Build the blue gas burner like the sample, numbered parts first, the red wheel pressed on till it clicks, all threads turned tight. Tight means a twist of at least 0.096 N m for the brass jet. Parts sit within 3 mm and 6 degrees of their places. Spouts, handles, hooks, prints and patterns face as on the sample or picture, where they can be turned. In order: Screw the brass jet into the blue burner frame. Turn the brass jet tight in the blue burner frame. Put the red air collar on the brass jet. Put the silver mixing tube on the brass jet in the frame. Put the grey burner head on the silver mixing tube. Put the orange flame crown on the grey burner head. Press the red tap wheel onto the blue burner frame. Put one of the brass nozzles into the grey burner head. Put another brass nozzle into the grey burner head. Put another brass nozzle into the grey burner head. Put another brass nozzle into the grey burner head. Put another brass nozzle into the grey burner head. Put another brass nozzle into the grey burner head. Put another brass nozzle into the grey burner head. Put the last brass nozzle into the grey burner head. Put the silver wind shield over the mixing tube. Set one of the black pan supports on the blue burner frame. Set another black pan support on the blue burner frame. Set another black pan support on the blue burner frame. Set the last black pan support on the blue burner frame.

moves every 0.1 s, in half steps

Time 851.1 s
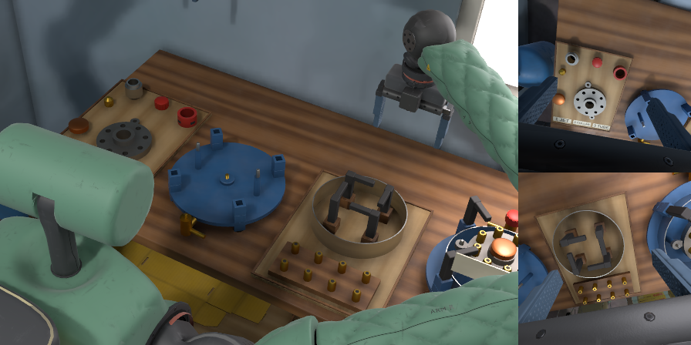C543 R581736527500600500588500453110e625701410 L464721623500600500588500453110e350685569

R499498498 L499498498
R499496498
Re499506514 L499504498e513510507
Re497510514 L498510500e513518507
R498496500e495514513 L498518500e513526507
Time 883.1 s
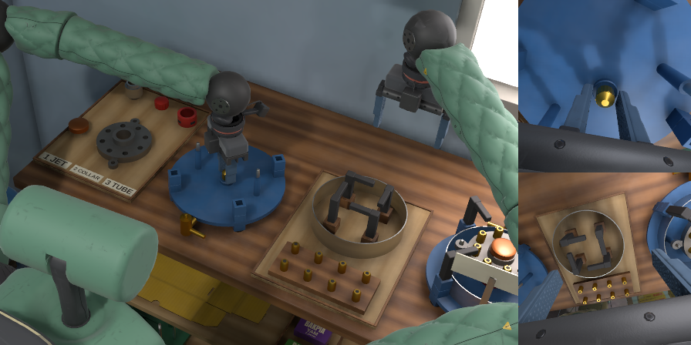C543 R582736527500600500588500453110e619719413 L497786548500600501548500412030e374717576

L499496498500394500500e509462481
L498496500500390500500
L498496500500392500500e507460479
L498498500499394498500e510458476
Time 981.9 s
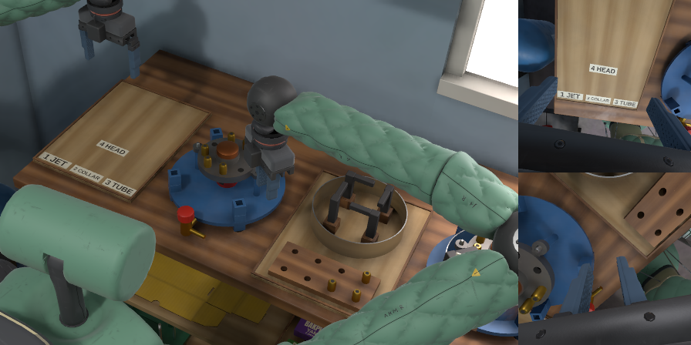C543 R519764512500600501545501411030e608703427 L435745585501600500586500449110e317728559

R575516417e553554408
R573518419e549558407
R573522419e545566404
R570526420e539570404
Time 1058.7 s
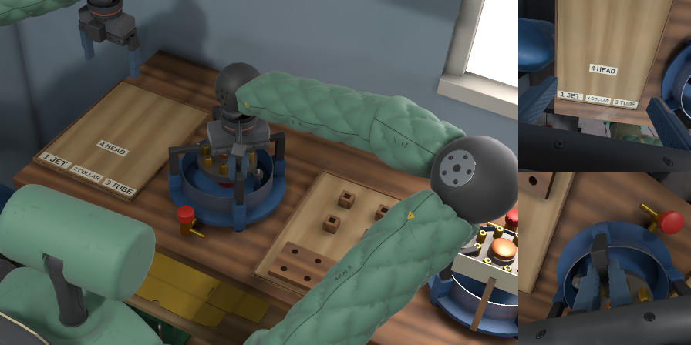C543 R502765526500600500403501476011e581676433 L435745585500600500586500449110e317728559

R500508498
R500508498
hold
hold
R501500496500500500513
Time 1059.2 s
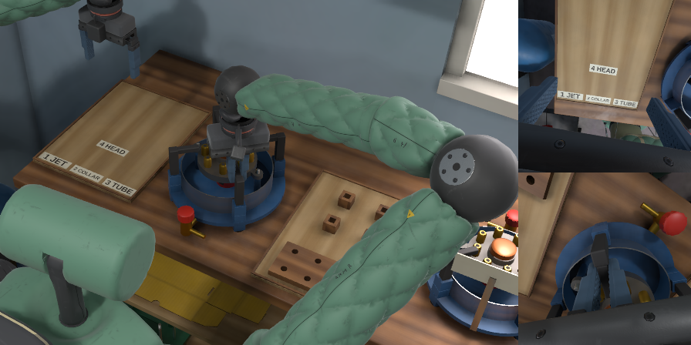C543 R502767526501600500403501476011e581676434 L435745585500600500586500449110e317728559

hold
hold
hold
R500492498
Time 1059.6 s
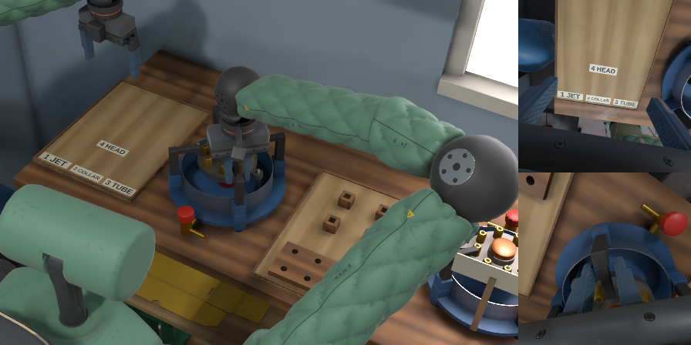C543 R502767526501600500403501476025e581676434 L435745585500600500586500449110e317728559

R500476498e494496501
R500458498500498500500e495494495
R501454496500488500500e502500499
R499460498500478500540
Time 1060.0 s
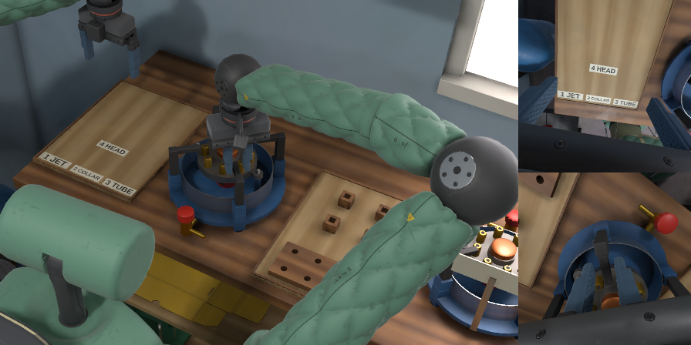C543 R502760526501600500405501470025e581675431 L434745585501600500586500449110e317728559

R496464499500470500540
R492464498500464500540
R490466498500462500540
R488468499500462500540e508514520
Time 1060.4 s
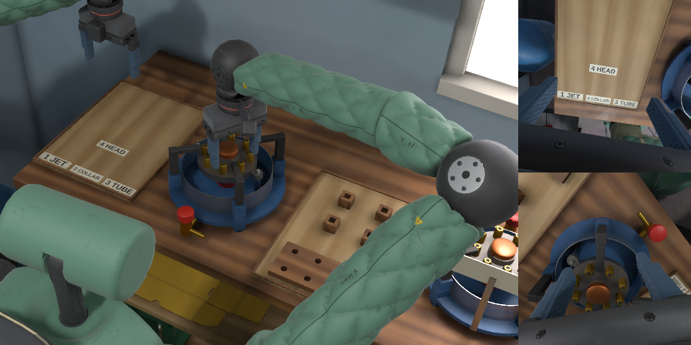C543 R501753526501600500416501446086e584678433 L435745585500600500586500449110e317728559

R486470499500462500535e503512521
R484470498500462500500e505512524
R486472499500462502500e506514526
R484474500500460502500e504514528
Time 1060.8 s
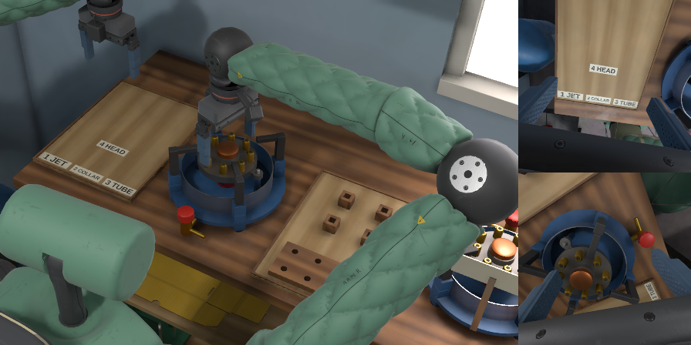C543 R497747526500600500435500424110e585679435 L435745585500600500586500449110e317728559

R482476500500462500500
R482476500500462500500
R482476500500462500500
R480476499500462500500
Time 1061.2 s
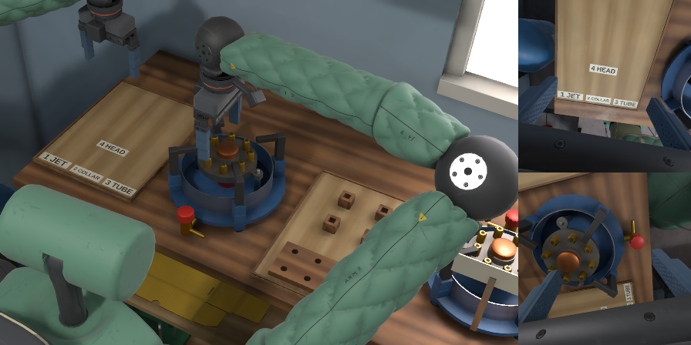C543 R493742527500600500459500409110e585682440 L435745585500600500586500449110e318728559

R478478499500462500500e495508532
R475478500500462500500e493506531
R473478500500462500500e492510535
R473480500500462500500e493514539
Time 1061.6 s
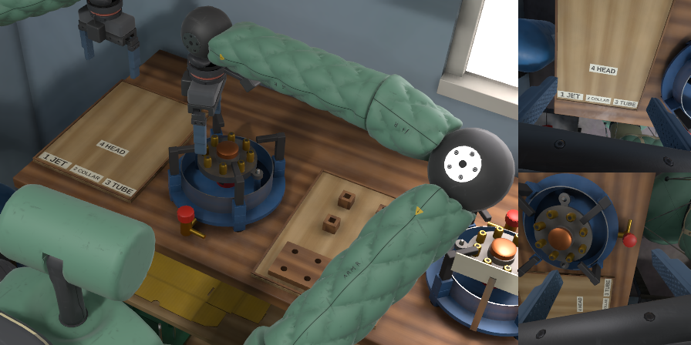C543 R487738527500600500486500401110e584683445 L434745585500600500586500449110e317728559

R471484499500466500500e491512537
R471488499500470500500e489508537
R480498499500478500500e493510529
R490504500500486502500e499510522
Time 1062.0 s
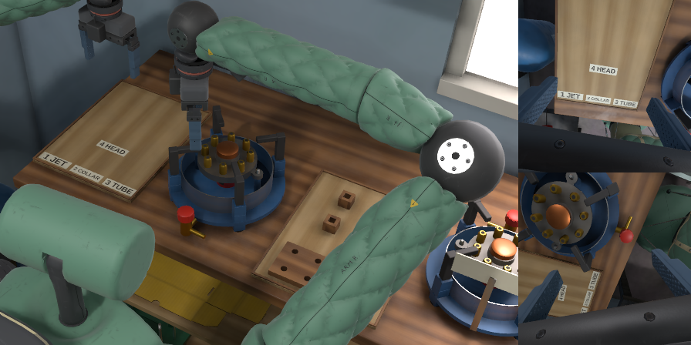C543 R482737528500600500506500400110e582684450 L434745585500600500586500449110e318728559

Re501510515
hold
hold
hold
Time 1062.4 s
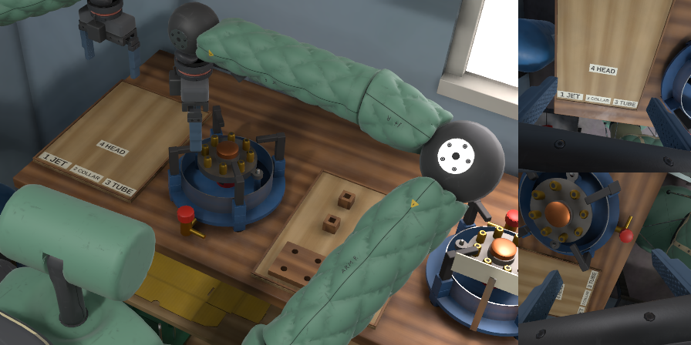C543 R482737528500600500507500400110e582685451 L435745585500600500586500449110e318728559

hold
hold
hold
hold
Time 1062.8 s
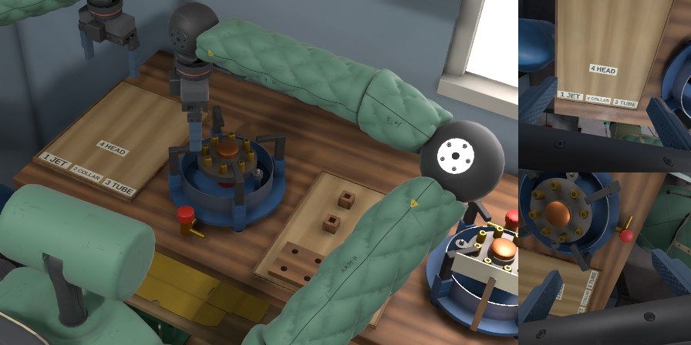C543 R482737528500600500507500400110e582685451 L435745585500600500586500449110e318728559

hold
